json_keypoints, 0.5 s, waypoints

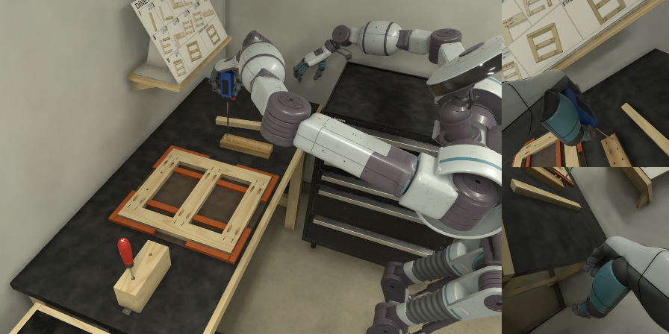R 710 -736 81, 22 -12 -97, 76 64 9, 65, tips 21 15 153, 30 100 155, 6 100 155. L 895 -227 249, 3 -2 -100, -100 0 -3, 35, tips 20 -30 153, 29 -86 155, 7 -85 153. Base. Camera 283 1099 1154, 27 -70 -66, -92 -38 3
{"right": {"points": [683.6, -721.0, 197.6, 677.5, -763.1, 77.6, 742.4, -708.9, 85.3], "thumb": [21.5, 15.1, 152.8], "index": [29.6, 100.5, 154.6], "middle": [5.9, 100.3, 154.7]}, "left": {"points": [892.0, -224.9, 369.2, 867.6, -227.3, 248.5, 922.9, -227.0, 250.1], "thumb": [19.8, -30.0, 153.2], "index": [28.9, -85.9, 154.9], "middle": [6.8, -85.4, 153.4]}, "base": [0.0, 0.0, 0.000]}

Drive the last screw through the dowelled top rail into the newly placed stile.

{"right": {"points": [682.7, -721.2, 197.6, 676.9, -763.1, 77.5, 741.4, -708.5, 85.3], "thumb": [21.4, 15.2, 152.8], "middle": [5.9, 101.0, 154.6]}, "left": {"points": [890.9, -225.6, 349.5, 874.8, -228.5, 228.9, 914.9, -228.2, 230.2], "thumb": [22.7, -67.7, 140.4], "index": [29.4, -63.2, 147.8], "middle": [7.0, -69.9, 147.8]}, "base": [-0.1, 0.0, 0.000]}
